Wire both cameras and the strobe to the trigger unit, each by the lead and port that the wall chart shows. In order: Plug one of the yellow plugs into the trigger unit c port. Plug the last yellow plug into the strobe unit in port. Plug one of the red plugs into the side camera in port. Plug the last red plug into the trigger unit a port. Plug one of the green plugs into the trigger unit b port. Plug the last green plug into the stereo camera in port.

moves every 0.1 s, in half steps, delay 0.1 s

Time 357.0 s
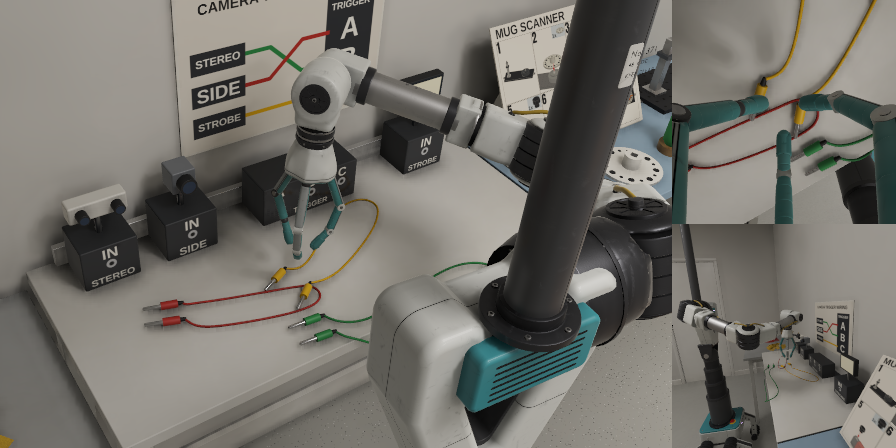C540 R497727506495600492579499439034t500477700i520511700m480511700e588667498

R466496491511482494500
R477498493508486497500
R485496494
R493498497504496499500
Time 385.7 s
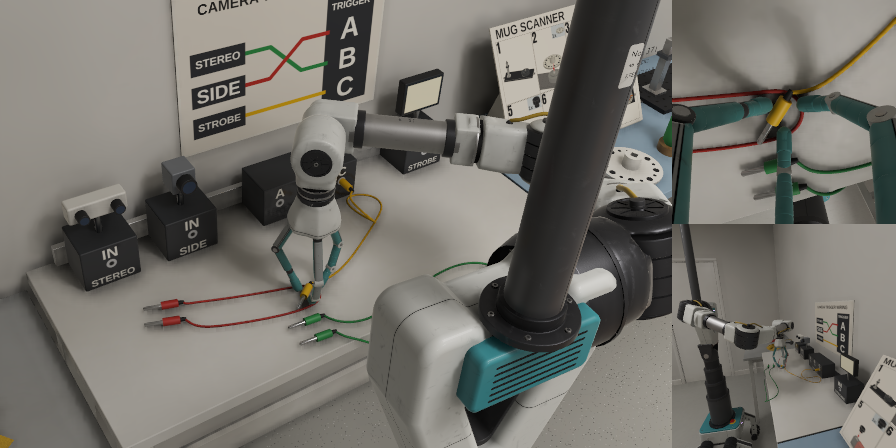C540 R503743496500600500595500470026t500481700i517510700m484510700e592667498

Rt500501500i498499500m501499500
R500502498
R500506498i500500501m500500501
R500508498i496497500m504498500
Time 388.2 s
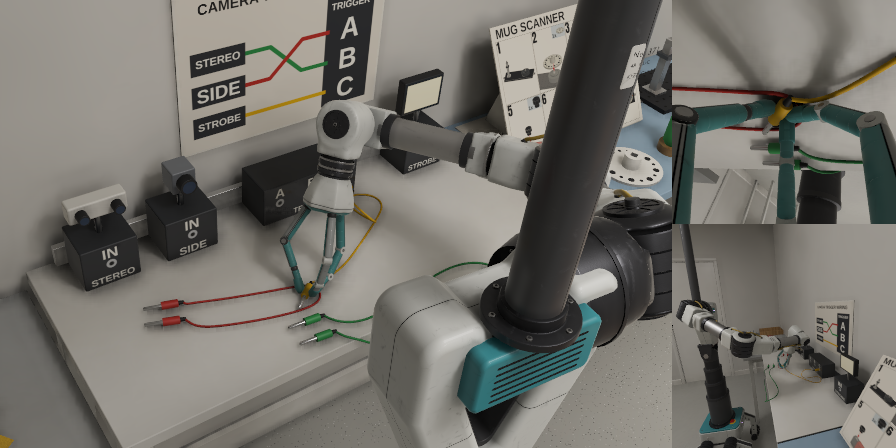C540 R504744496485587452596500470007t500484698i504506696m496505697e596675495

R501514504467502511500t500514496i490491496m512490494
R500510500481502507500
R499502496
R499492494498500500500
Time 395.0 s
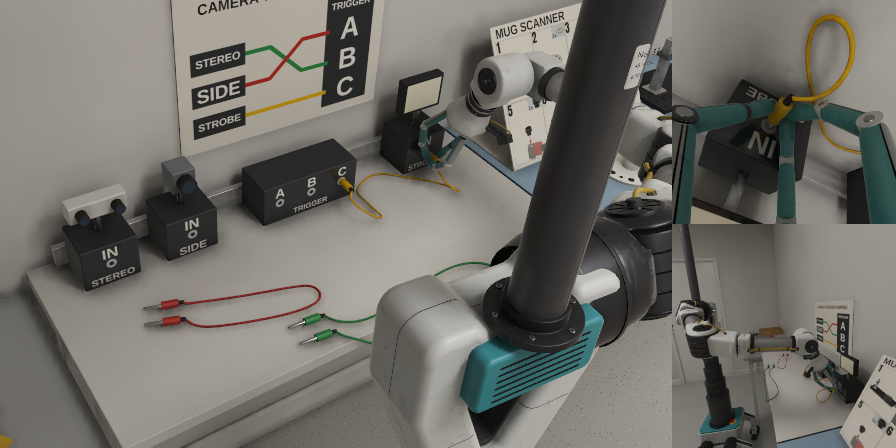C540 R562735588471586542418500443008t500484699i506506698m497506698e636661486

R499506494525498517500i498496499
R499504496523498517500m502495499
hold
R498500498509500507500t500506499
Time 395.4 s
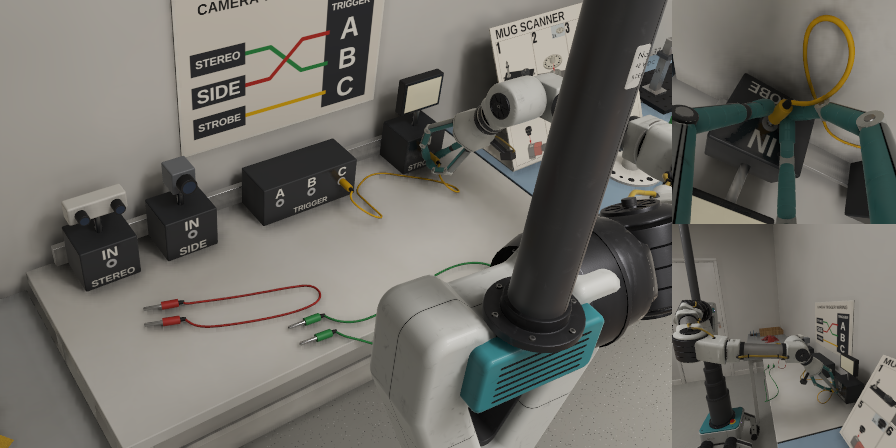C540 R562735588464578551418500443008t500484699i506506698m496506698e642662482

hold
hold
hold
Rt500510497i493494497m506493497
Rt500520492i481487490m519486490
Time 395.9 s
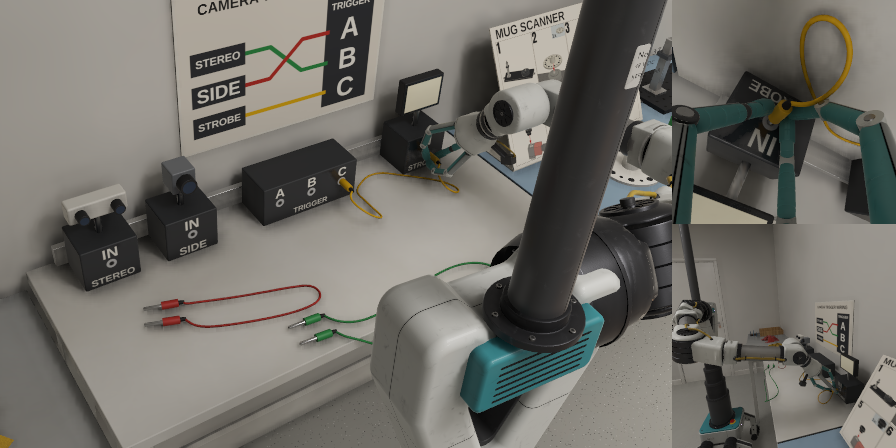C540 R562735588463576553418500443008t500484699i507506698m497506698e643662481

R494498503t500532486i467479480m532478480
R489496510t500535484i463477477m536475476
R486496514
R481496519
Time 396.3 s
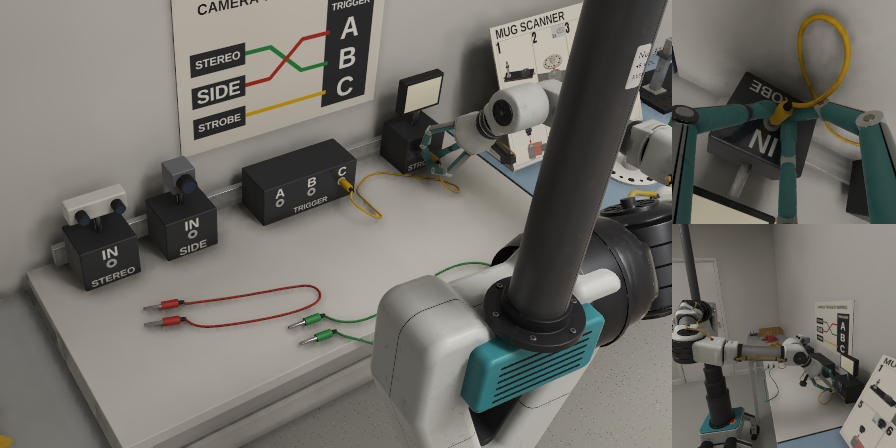C540 R562735589463577553418500443006t500486698i506505697m499506697e643662481

R479496521
R475496524
hold
R480496515m528474480
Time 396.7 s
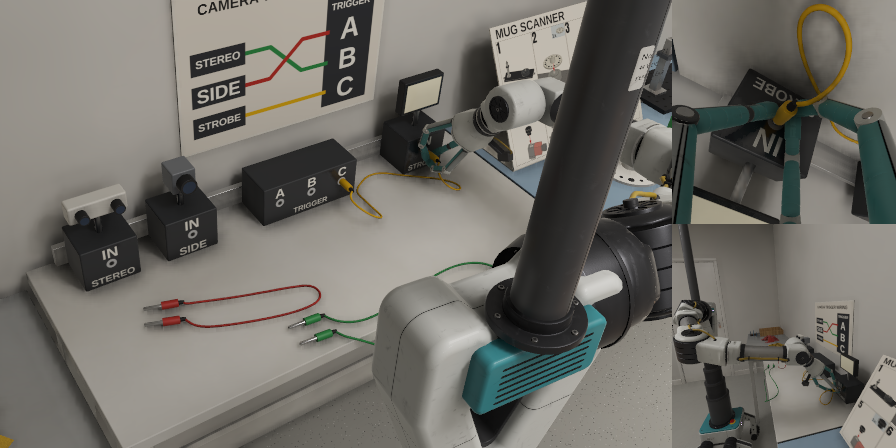C540 R561736591464577552418500443006t500490696i504496696m511506692e641663483

Rt500529487i466488481m517477484
hold
Rt500492504i506511506m485495509
Rt500496502i501509504m486495506
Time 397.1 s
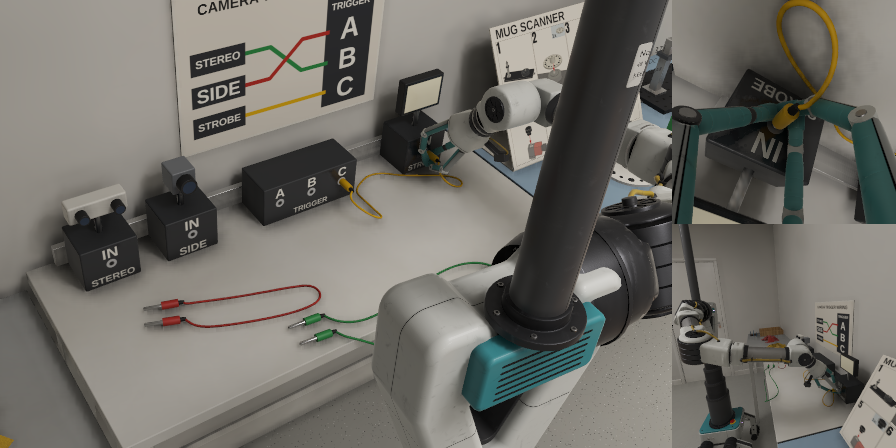C540 R560737592464577552418500443009t500490696i504494694m516504691e639664484

Rt500511496i484499495m502485496
Rt500526489i468489483m518475484
Rt500532485i462486477m525472478
R490484503t500530486i463485478m526478479
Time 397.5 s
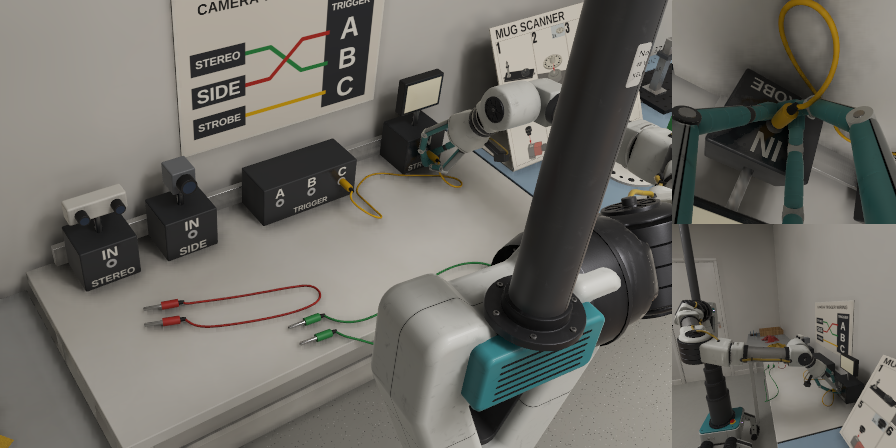C540 R560737592464577552418500443010t500489697i504494696m516505694e639664484

R494490499t500520492i475492487m511487489
R497494494500500500500t500503500i497504499m486500502
R499496492t500493503i511512504m469508507
R500492490t500492503i514514504m470508507
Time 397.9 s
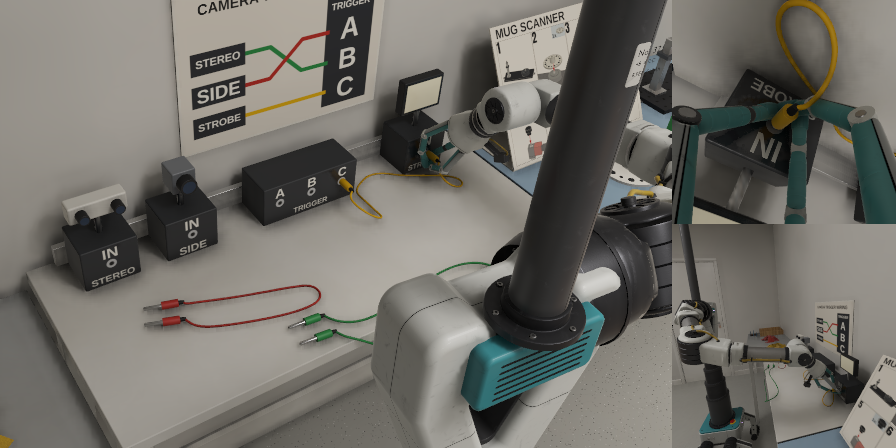C540 R560737592464577552418500443009t500489697i505496696m512509694e639664483

R507484479502498502500i512514504m482505504
R510476470i503506501m483502503
R517478463i499501500m485500502
R519488463m487497501
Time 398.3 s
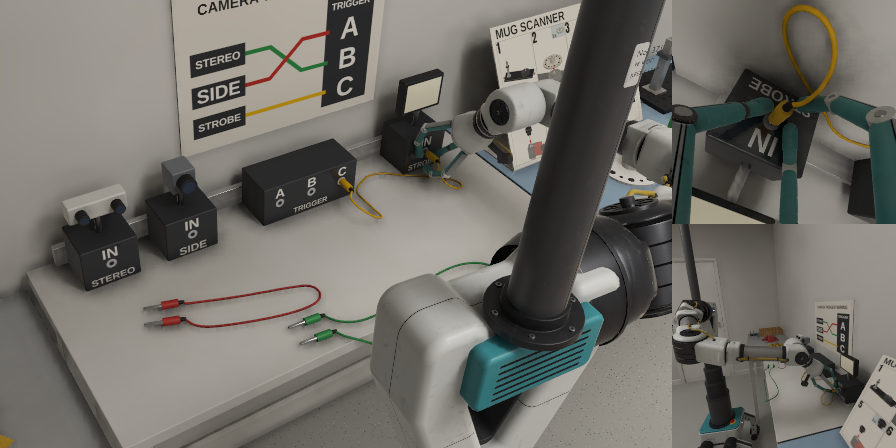C540 R561735589463576553418500443025t500481700i517510700m487513699e642663482

R514494474m497497500
Rm503498500
R501498492
R499498494t500501499m503499500
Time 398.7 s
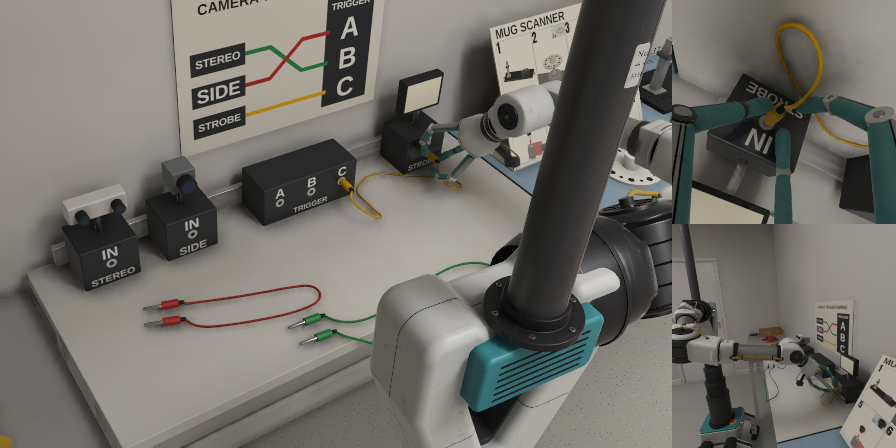C540 R563734585463576553418500443026t500481700i516510700m483510700e646661479

hold
Rt500502499
hold
R499496494
R504494487
R508494483
R508496483
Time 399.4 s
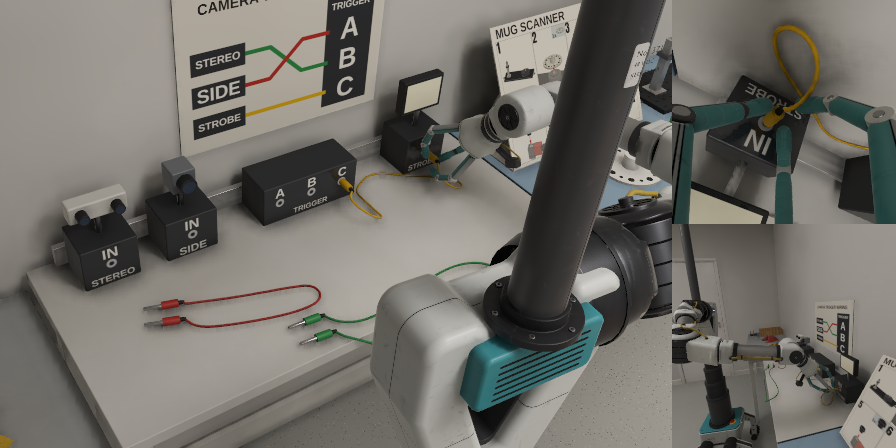C540 R563734585463576553418500443024t500481699i516510700m484509700e647660479

R502498490t500501500
Rt500499501
hold
hold
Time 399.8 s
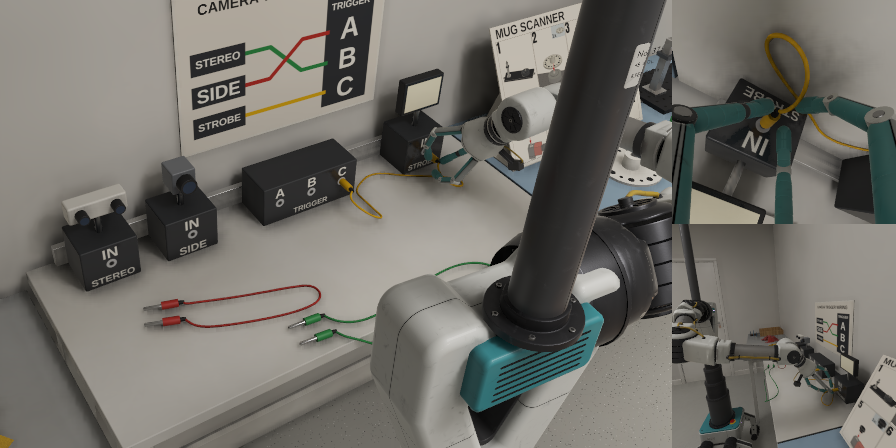C540 R564735583463576553418500443024t500482699i516510700m484509700e648660478

R499496496
hold
hold
R499494496
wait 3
Rt500502500i499499500m501500500
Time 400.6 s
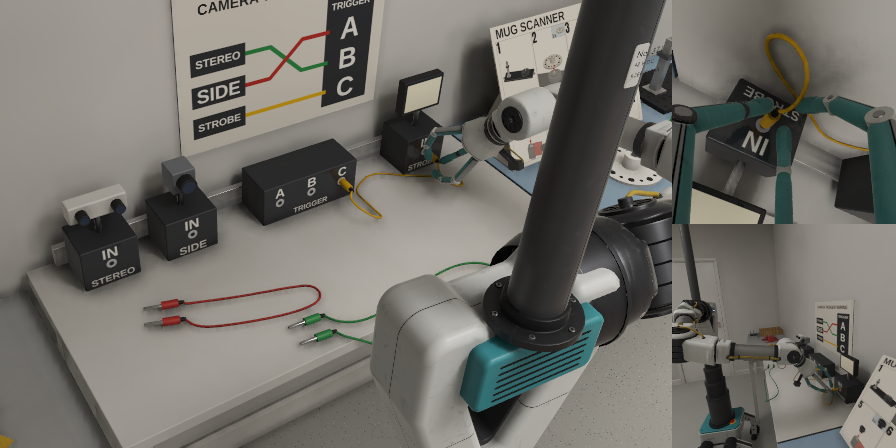C540 R564734583463576553418500443024t500481700i516510700m484509700e648660478

Rt500506500i495497500m505497500
hold
Rt500501500i495497500m505497500
Ri494496499m505497500
Ri494496499m505497500
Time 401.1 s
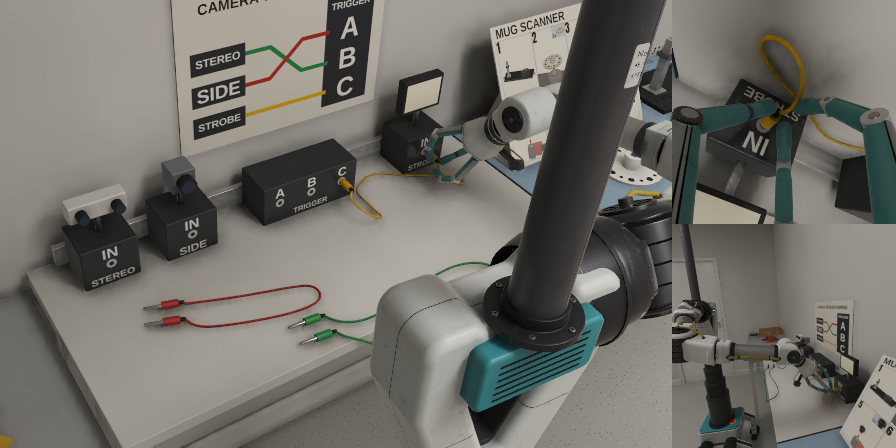C540 R565734583463576553418500443016t500485700i513508700m489506700e648660478

Ri494496499m505497500
Rt500501499i494496499m505497499
Ri494496499m505497499
Ri494496499m505497500
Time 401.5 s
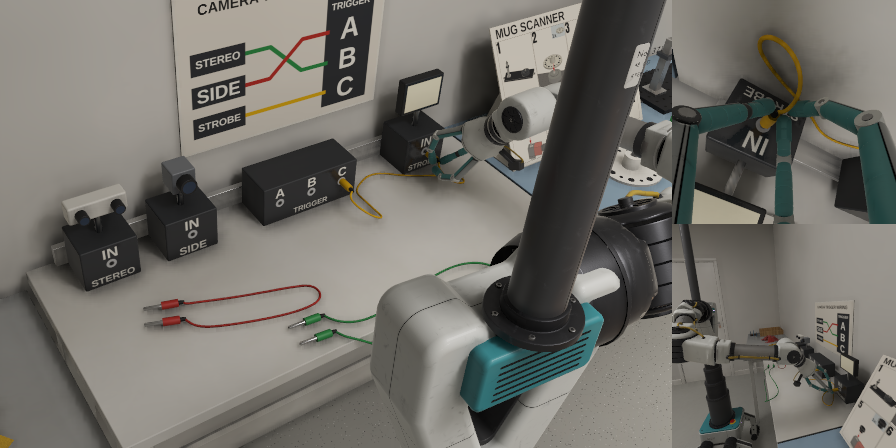C540 R564734583463576553418500443009t500483700i509505700m495503700e648660478

Ri494496499
Rt500501500i494496499m504498500
Ri493496499
Ri493495498
Rt500506498i492495496m507496497
Rt500511497i486492493m513493494
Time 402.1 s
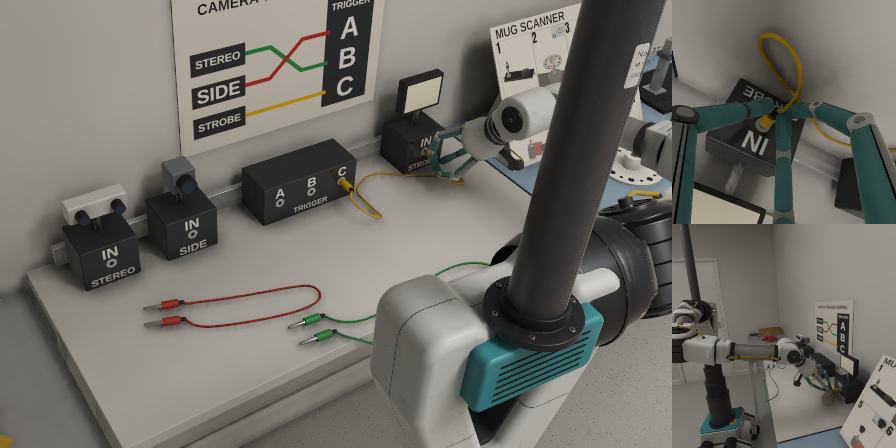C540 R564734583463576553418500443004t500483700i506503701m498500701e648660478

Ri485492493m514493494
Rt500510497m514493494
Rt500510497i485491493m514493494
Rt500511496
Ri484491492m515492493
Ri483491492
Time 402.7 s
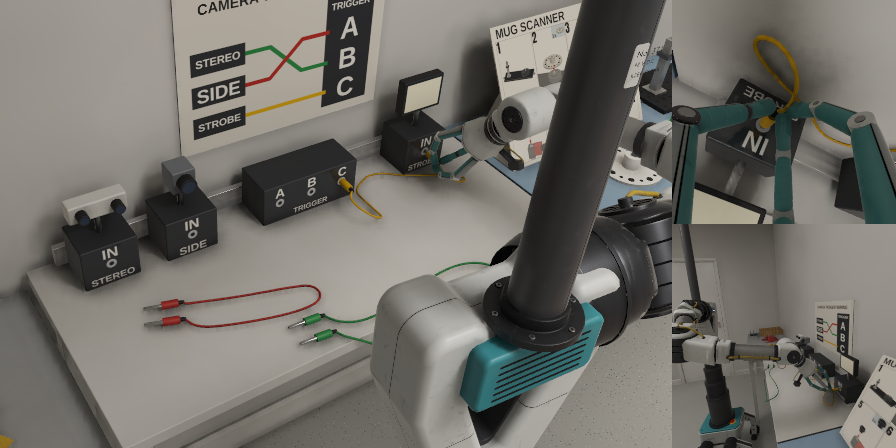C540 R564734583463576553418500443002t500485699i506503701m499500700e648660478

Rt500512496m516492493
Ri482490492m516491492
R496496501t500513496i481490491m517491492
R494496503e493496507
R493496507i480489491e491500507
R490496512t500515494i478488489m520490490
R486496514t500517494i475487488m521488489
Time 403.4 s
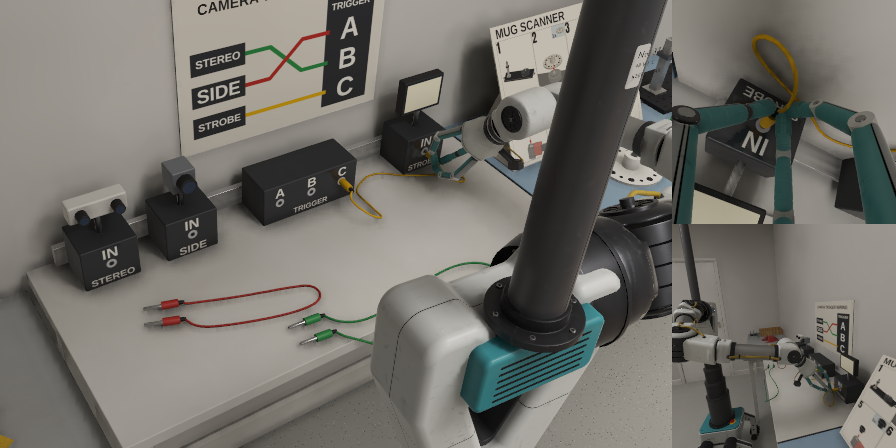C540 R564734583463577553418500443002t500485699i506503701m500500699e648659479

R484496517t500519493i472485486m523486488
R483494519i470484485m523485488
R481494519
R479496519t500518494
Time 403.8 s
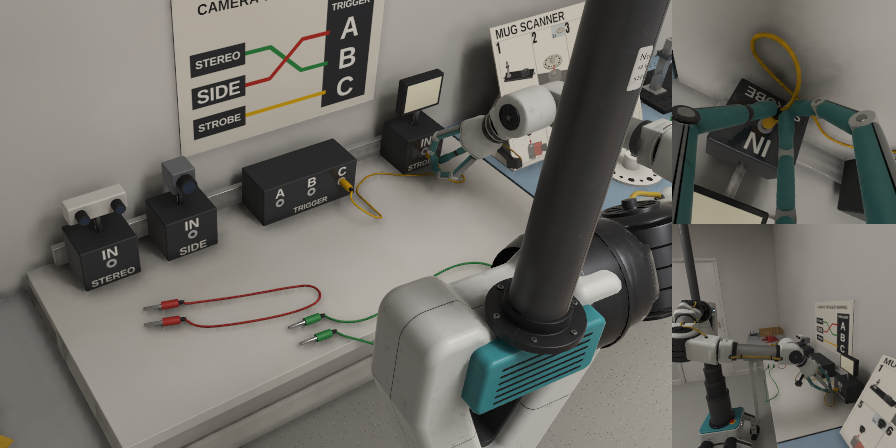C540 R564734585463577552418500443005t500487698i509503702m504500698e645660480

R482494515
R487494510
hold
hold
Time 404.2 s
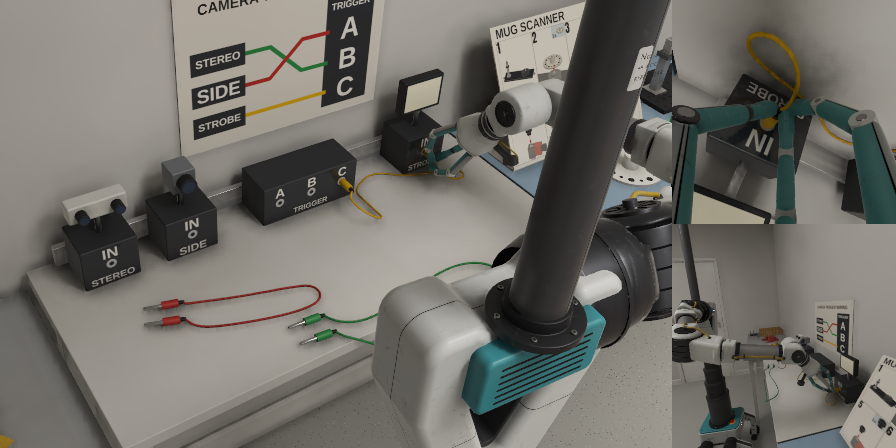C540 R563735586463577552418500443005t500487698i509503702m504500698e644661481

R492494503
R495494497m520486488
R499494494t500513496i478489489m511491493
R501494492t500503500i494499495m495501499
R500496490t500497501i505505498m483507501
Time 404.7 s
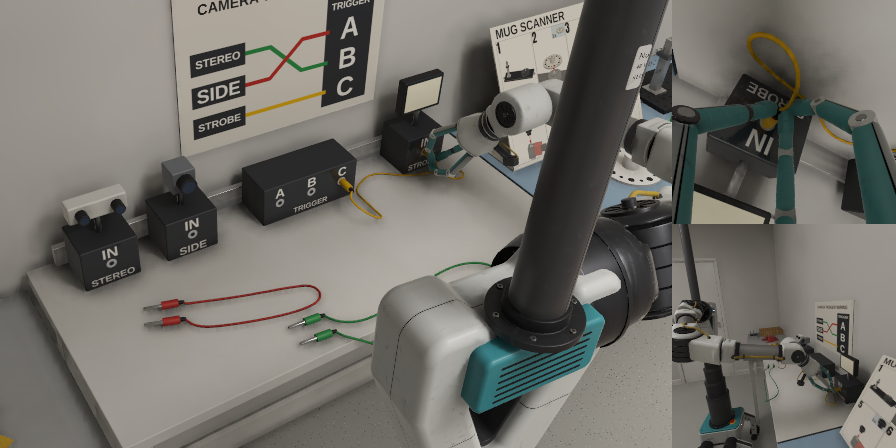C540 R563735586463577553418500443004t500486698i509503702m503500698e645660480

Rt500496501i507505498m482508501
R499496492i508504500m482508502
R503496491m493503501
R504488487i501500500m500500501
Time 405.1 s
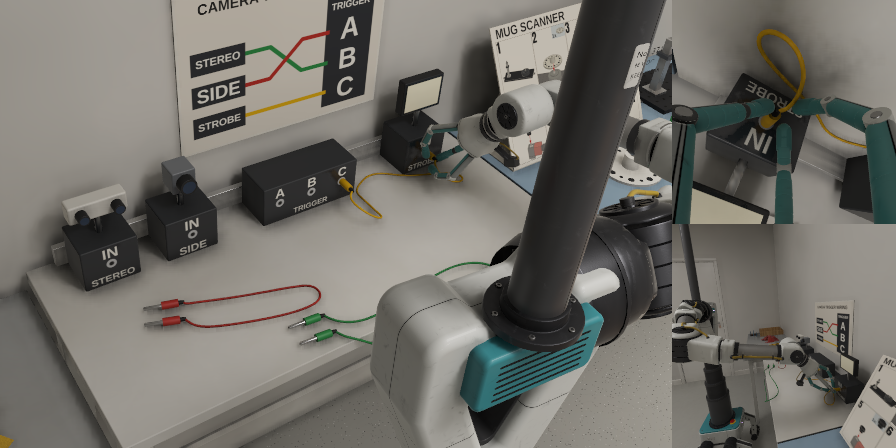C540 R563734585463576553418500443022t500482699i515509699m484509699e646660480

R508476483m503499500
R514454474i499499500
R519440467
R518450471
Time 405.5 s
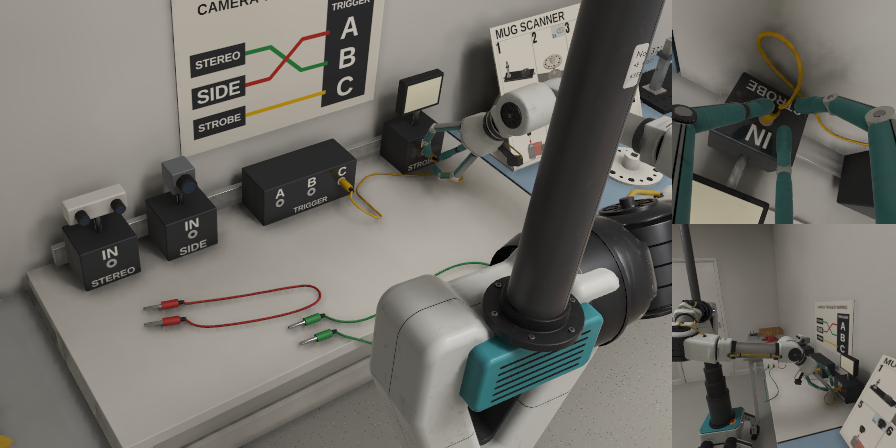C540 R564732583463576553418500443023t500482699i516509699m485509700e648658478

hold
R503488491500500500500
hold
hold
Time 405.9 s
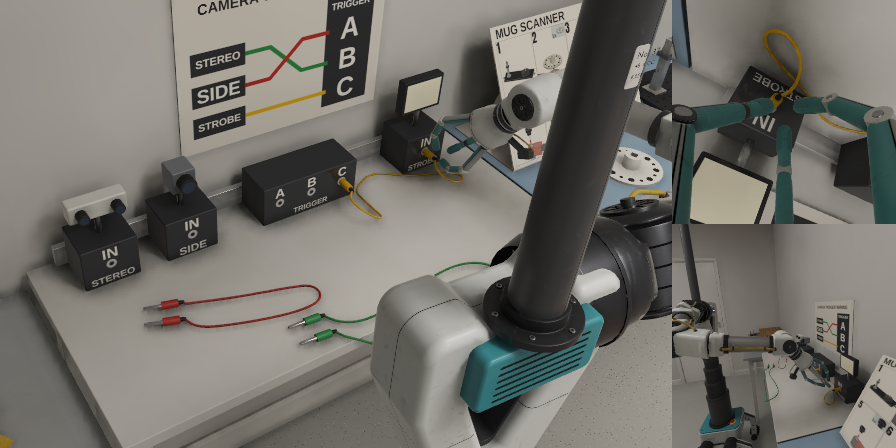C540 R567726580463576553418500443022t500482699i515509699m485509700e652655476

hold
R481496483499496496500t500495500i504503500m496502500
R461496467499492490500
R431494446498484484500
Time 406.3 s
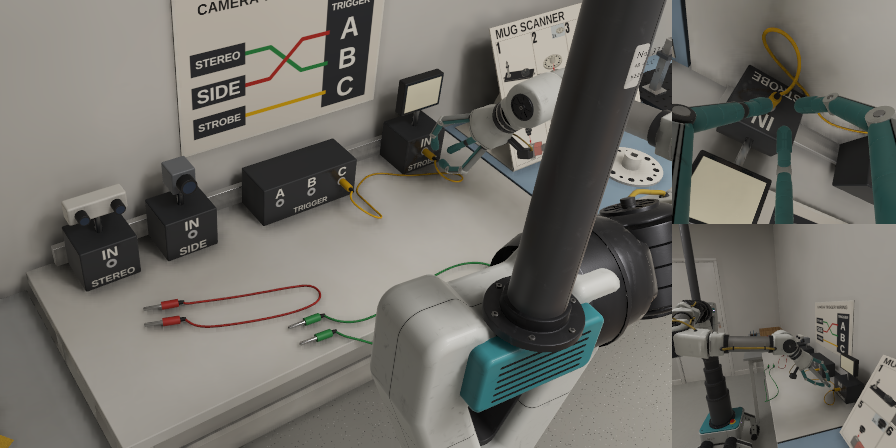C540 R565726578463577552419501441030t500478699i518511699m482511700e652655476

R409492431499480478500
R388492414496474474500
R372492402496470470500
R363490393495466468500e421514552
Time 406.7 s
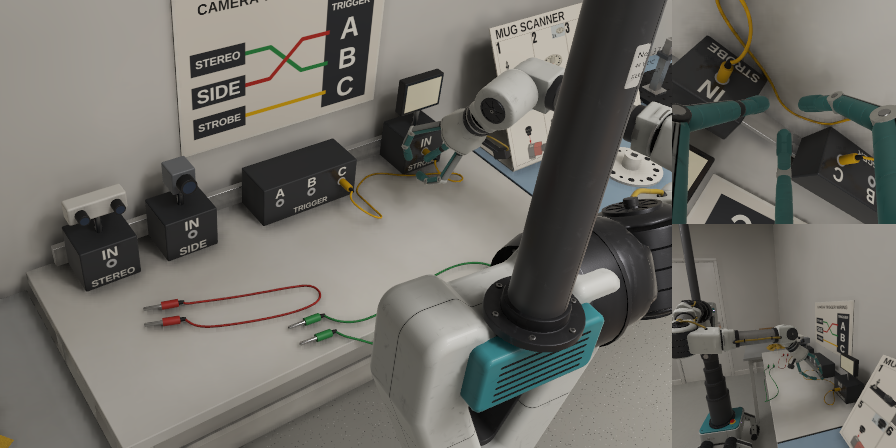C540 R551725568466581547427509433032t500477699i519511699m481511700e648656480

R358490392493464467500e409514556
R358490390493462469500e395512558
R358492390491462469500e385516556
R358494390492462471500e373512554
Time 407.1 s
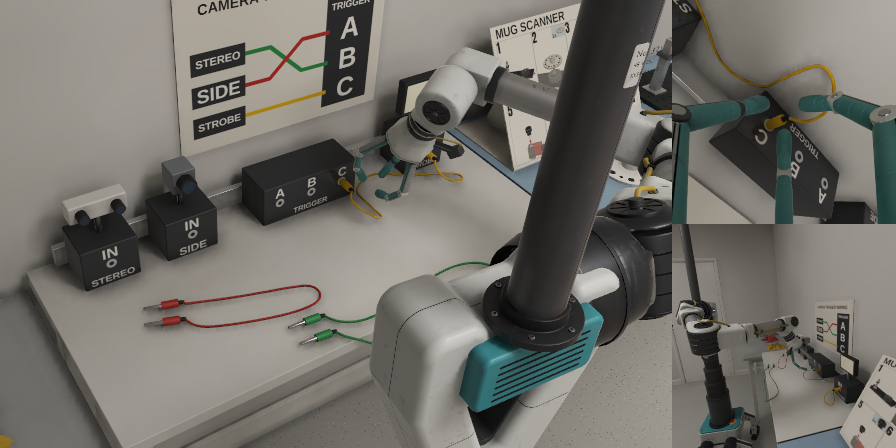C540 R526725548473589537447518417032t500477699i519511699m481511700e629659491

R358494392492462471500
R358496392490462473500
R358498392490460473500
R358500392488460475500
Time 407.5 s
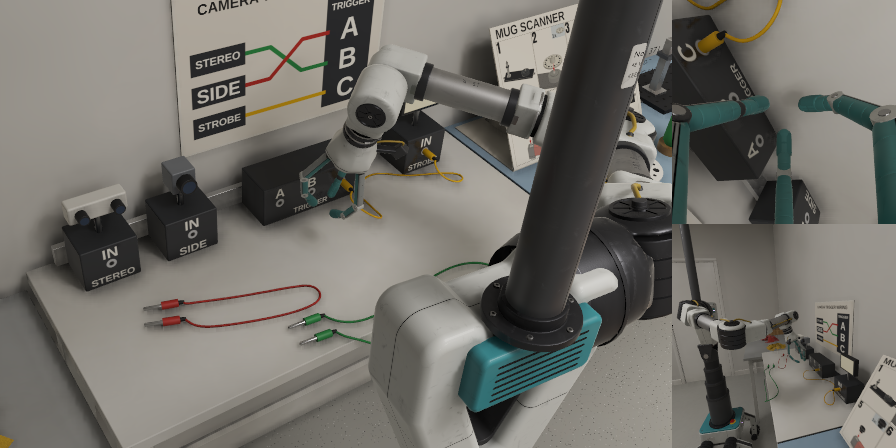C540 R506725532480594528466520408032t500477699i519511699m481511700e611660497

R358500390489460477500
R358502390487460478500
R358502390487460480500
R360504392485458480500
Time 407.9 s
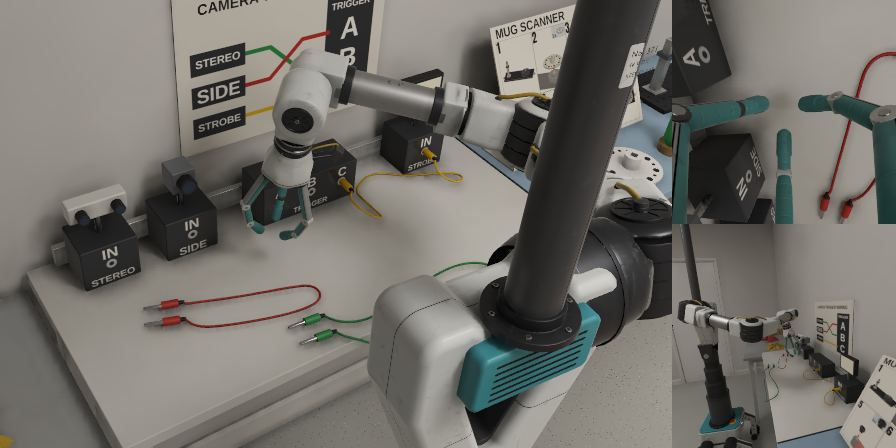C540 R480726512488598516493516401032t500477699i519511699m481511700e577661499

R360506392485458482500
R367504399485460484500
R379506405486464486500
R397504420488470490500
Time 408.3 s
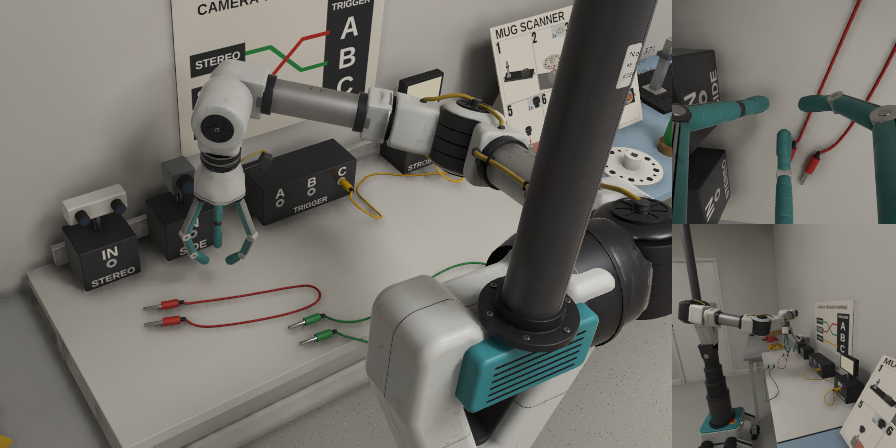C540 R459727495496600506517506402032t500477699i519511699m481511700e551660492

R415502434491474493500
R438502451493480495500
R456500464495486497500
R474500478
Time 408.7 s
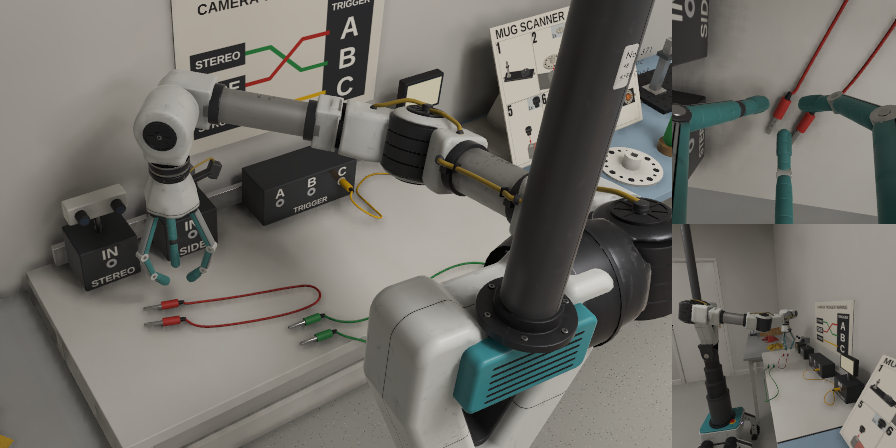C540 R448728485500600501529501404032t500477699i519511699m481511700e537659485

hold
hold
hold
hold
hold
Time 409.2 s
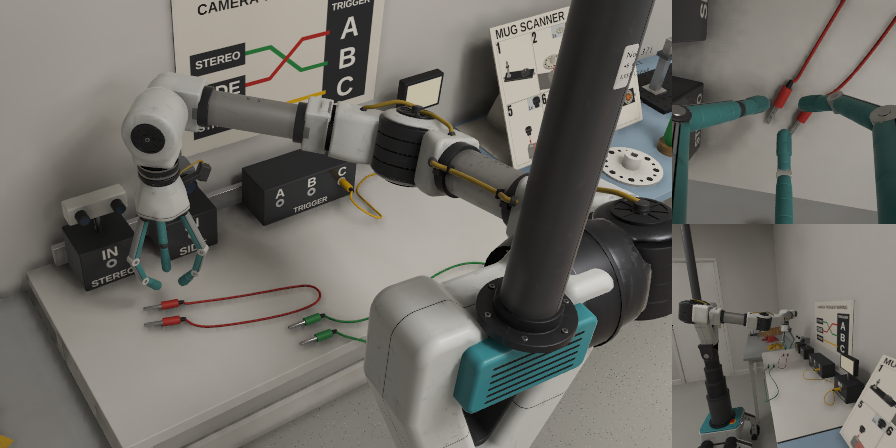C540 R446728484500600500531500405032t500477699i519511699m481511700e535659484

hold
R500500498
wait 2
R499514494500498500500
R499532492
R498554488500496500500
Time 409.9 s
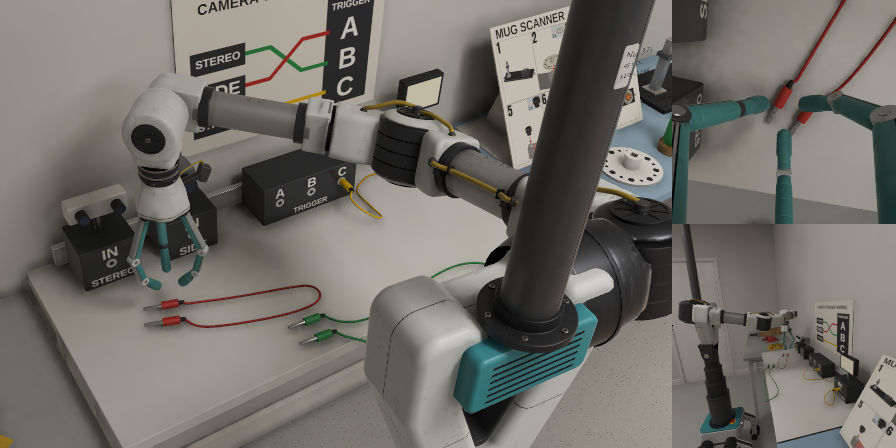C540 R446729484500600500531500405032t500477699i519511699m481511700e535659484

R498566488
R499562490
R499552494
R500536498
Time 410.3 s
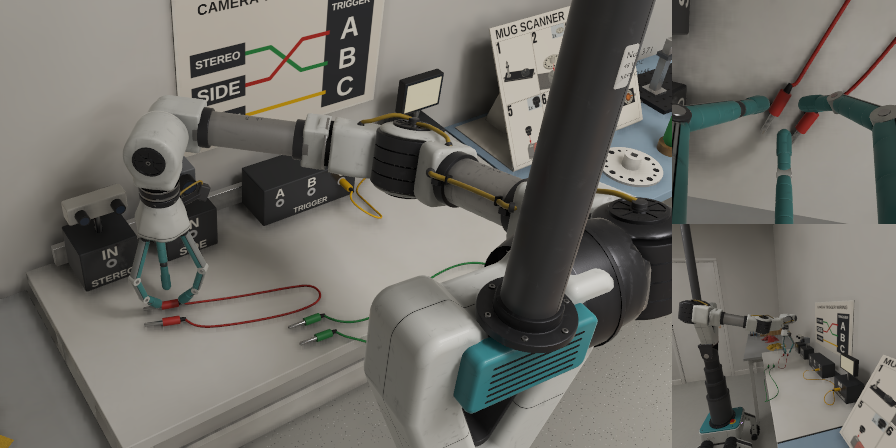C540 R446740483500600500532500405032t500477699i519511699m481511700e535664482

R500524498
hold
hold
hold
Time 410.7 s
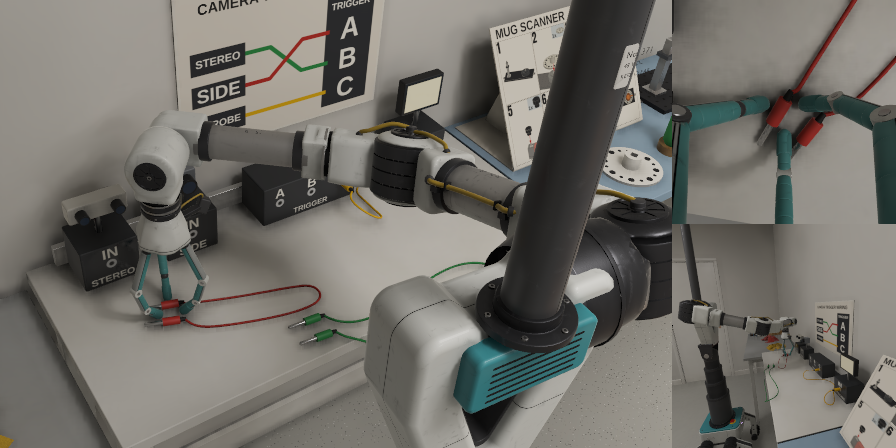C540 R446744483500600500532500405032t500477699i519511699m481511699e535666482

Rt500505500i496498500m504498500
hold
Rt500505500i496498500
Rt500505500i496498500m504498500
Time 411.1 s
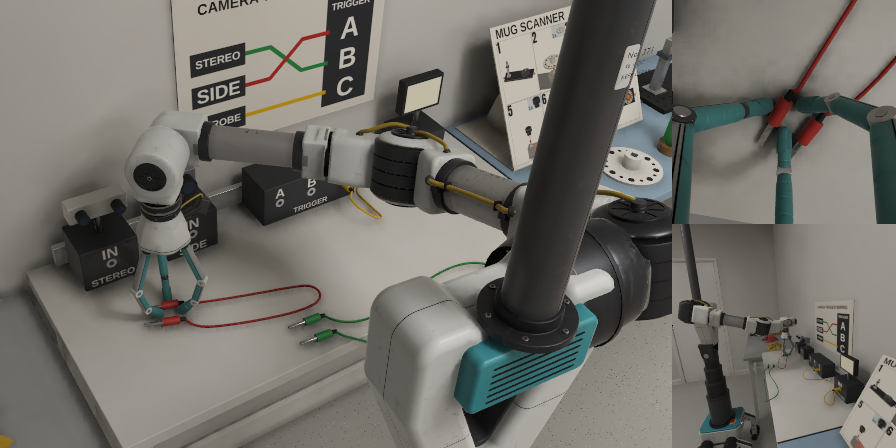C540 R446744483500600500532500405024t500482699i516510699m484509699e535666482

Rt500505500i496498500m504498500
Rt500505500i497497500m504497500
Rt500501500i500499500m501499500
Rt500514495i485490494m516490494
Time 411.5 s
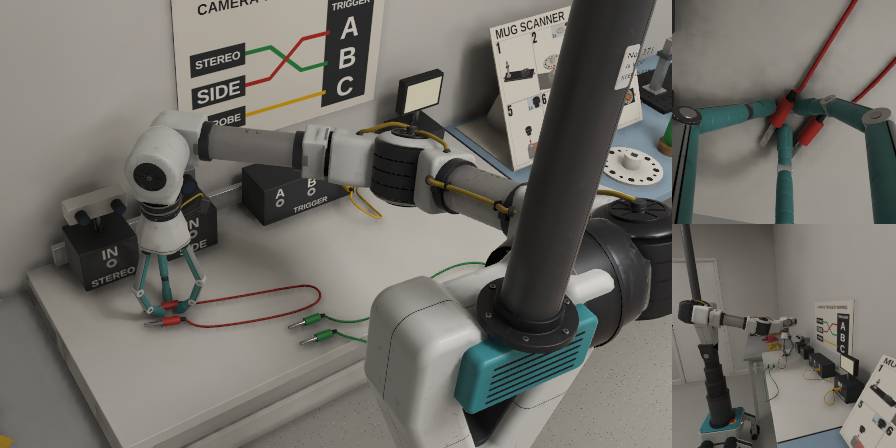C540 R446743483500600500532500405019t500485700i514508700m486509700e535666482

Rt500527488i469482484m531481484
Rt500536483i461476477m540474476
Rt500536483i471476482m528475482
Ri473475482
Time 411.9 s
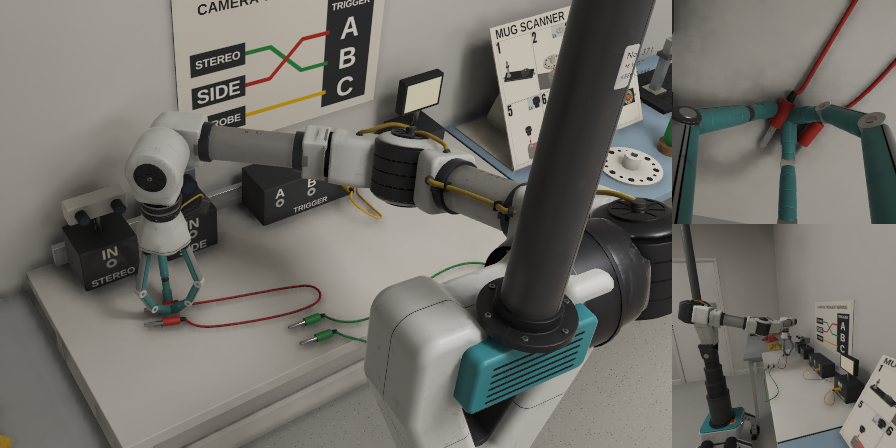C540 R446744483500600500532500405007t500487698i504507696m496507696e535666482

Rt500533485m527474482
Ri474474483m526473482
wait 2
R504500499494500515500t500528488i482477488m518476487
R508502501488500530500t500524490i488480492m513479491
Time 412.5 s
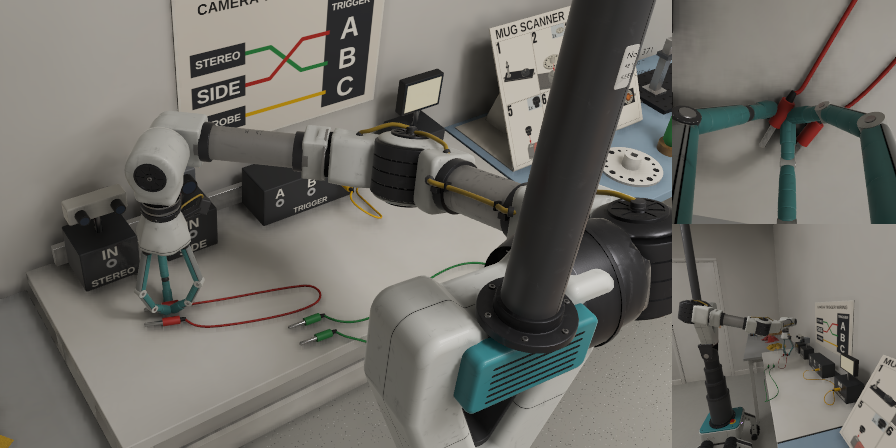C540 R446744483500600500532500405006t500487698i504507696m496507696e535666482

R514502502484500543500t500522492i492482494m508481493
R517504504483500547500t500520493i495484496m505483495
R515506504483500547500t500519493i498485497m503484496
R514508502483500547500t500517494i489491495m512491494
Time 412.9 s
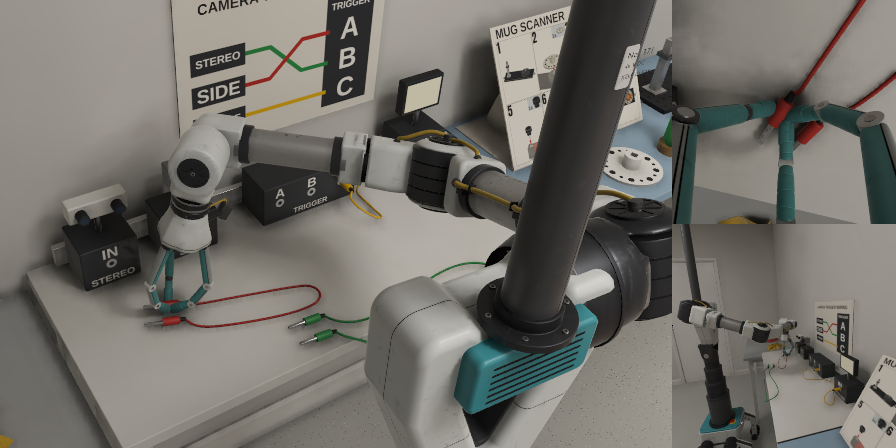C540 R446743483477597492533500405007t500485699i504505696m495505697e549672488

R512512502483500547500i491492495m512492494
R512514502483500549500t500516495i492492496m511492495
R512514500483500549500i493491496m510491495
R512514500484500545500m509490495
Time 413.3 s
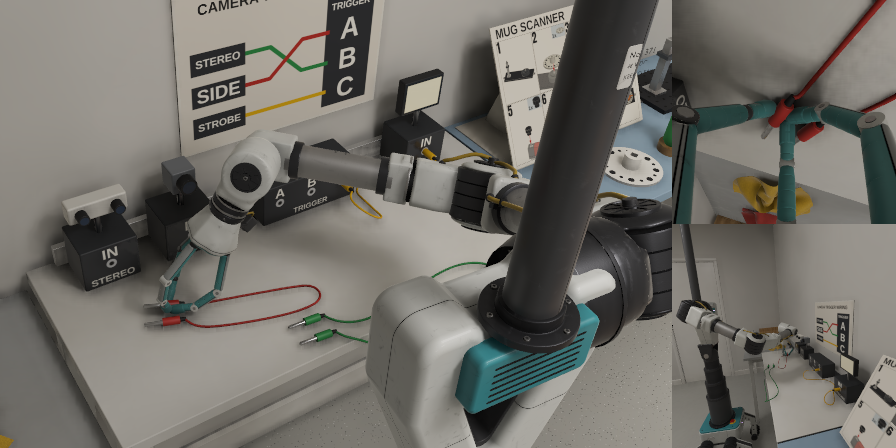C540 R446744483452586483533500406008t500485699i503507696m495507697e567682489

R508512501489500532500t500514496i494491497
hold
R500500498
R499490496i495490497
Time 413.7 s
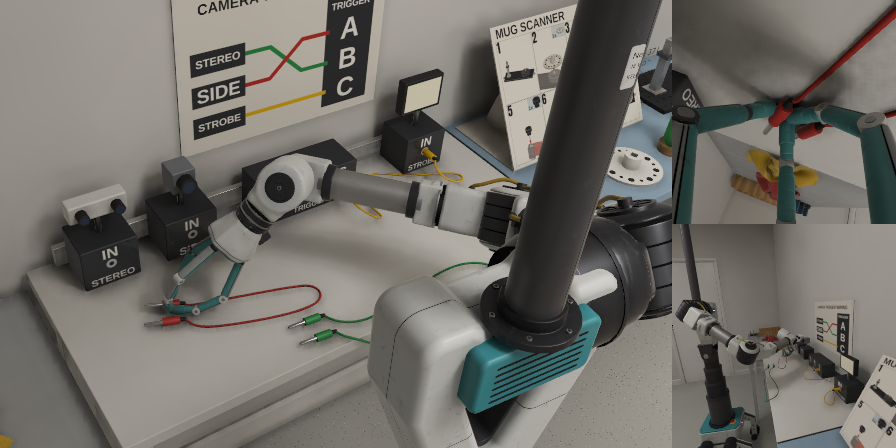C540 R447744483438576478533500406008t500485699i503507696m494506697e579691486

R499472496
R500458498
R500460498
R500476498
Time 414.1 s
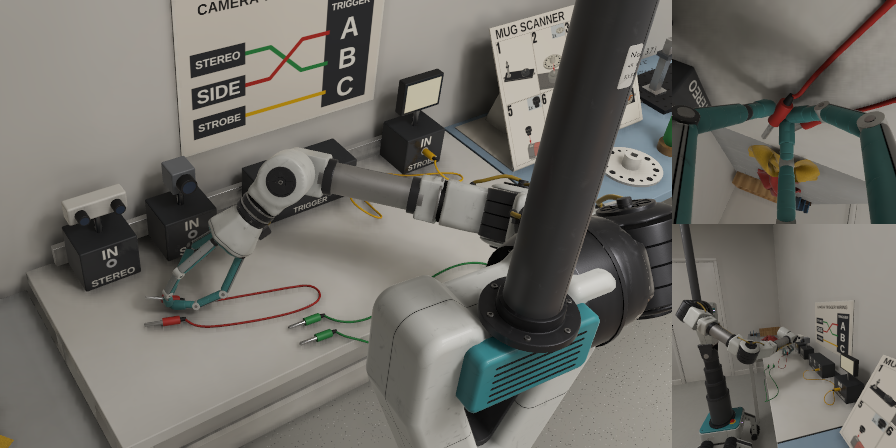C540 R447739483438576478533500406008t500485699i504506696m495506697e580689487

Rm508491496
hold
hold
hold
R502494502497510496500t500523491i484485491m518485490
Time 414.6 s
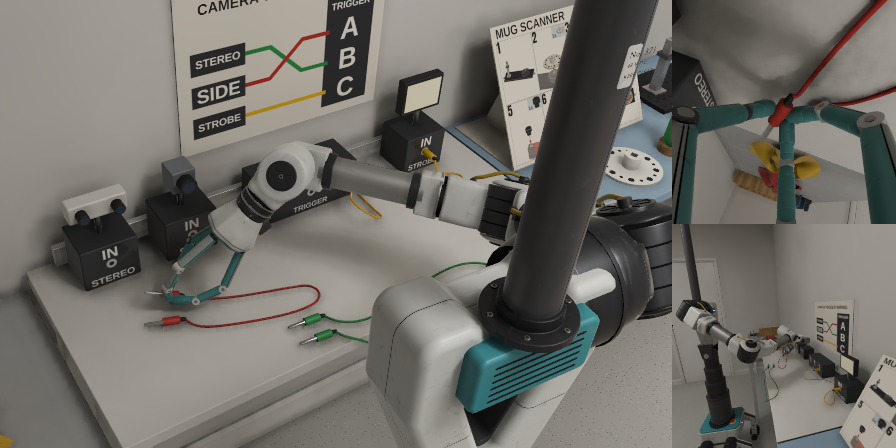C540 R447738483438576478533500406008t500485699i504506696m495506697e580689487

R505488509493520491500t500534484i471477481m531478480
R509482517487534484500t500535484i470477480m532477479
R512478525485544478500t500535484i469476480
R517474530482556472500i468478480m532477480
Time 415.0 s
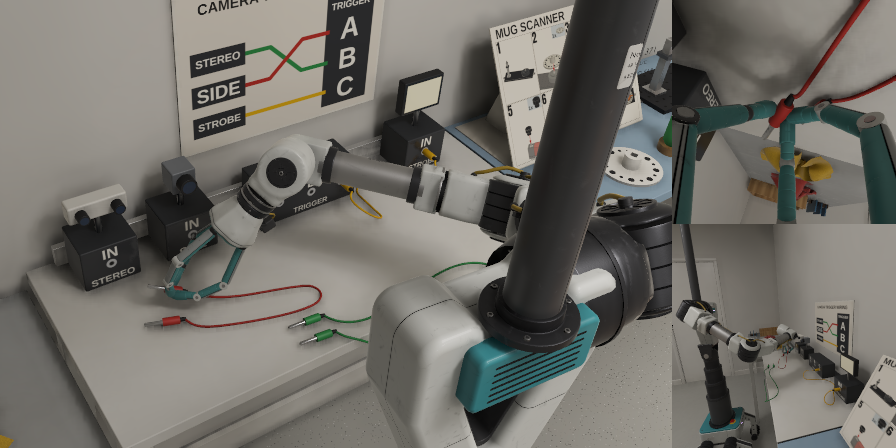C540 R448736485440578482521494402006t500486698i503506696m496506696e580687488

R519472534479566471500
R525472535479574471500
R529478532482578472500i469477480
R537486529484580476500
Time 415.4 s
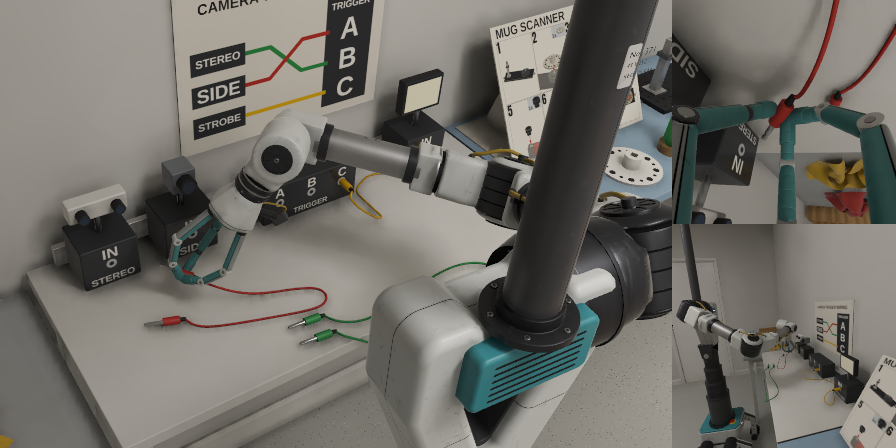C540 R452733492448585493483482403006t500486698i503507696m496506696e578681491

R542492526487582478500
R540498524489578481500
R532500526492572485500
R513504530495562491500
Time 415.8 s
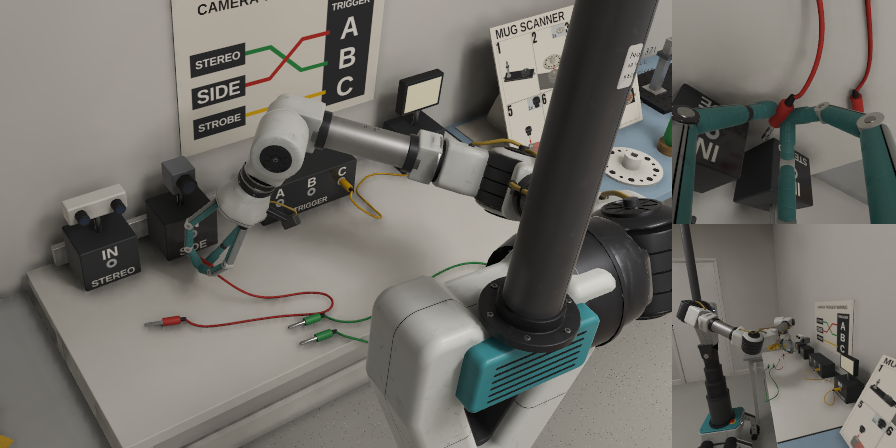C540 R459733497459591507441480422006t500486698i503506696m496506696e577678493

R495506535495552493500
R483506535497540494500
R480504529499528496500
R485502518
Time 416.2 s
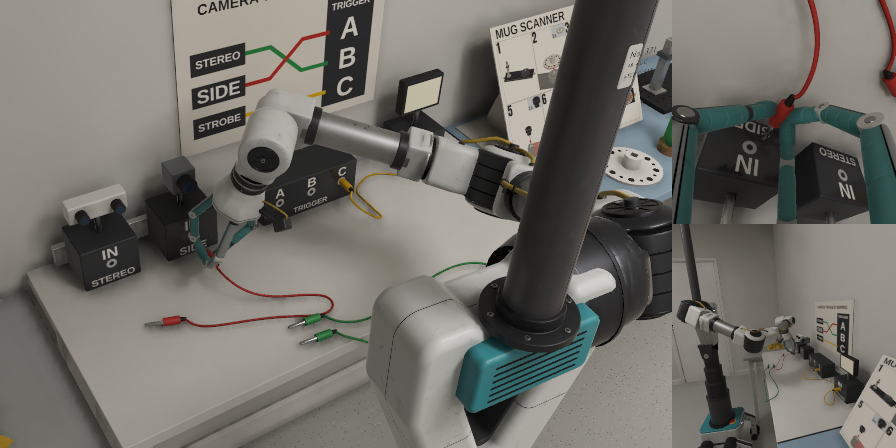C540 R459734504466593515421480442006t500486698i503506696m496506696e573677493

hold
hold
hold
hold
R495498505498500498500
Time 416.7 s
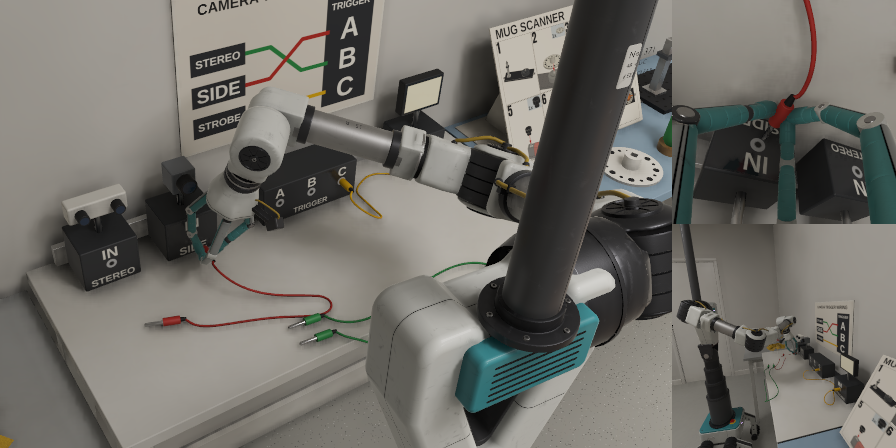C540 R458734506467593517418481446006t500486698i503506696m496506696e570677492

R490500514495498497500
R487500518
R487498518
R488498516
